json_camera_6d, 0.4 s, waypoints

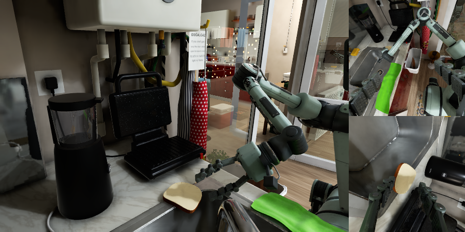R 92 187 587, -82 52 23, -57 -79 -22, 57. L 551 -146 492, -71 48 51, 44 -26 86, 116. Camera 418, 1 -95 -31
{"right": {"position": [0.092, 0.187, 0.587], "rotation": [-0.064, 0.309, -0.949, -0.567, -0.794, -0.220], "gripper": 0.057}, "left": {"position": [0.551, -0.146, 0.492], "rotation": [-0.546, -0.838, 0.024, 0.441, -0.263, 0.858], "gripper": 0.116}}

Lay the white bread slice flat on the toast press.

{"right": {"position": [0.077, 0.217, 0.604], "rotation": [-0.064, 0.310, -0.949, -0.568, -0.793, -0.220], "gripper": 0.057}, "left": {"position": [0.550, -0.146, 0.492], "rotation": [-0.546, -0.838, 0.024, 0.441, -0.263, 0.858], "gripper": 0.116}}
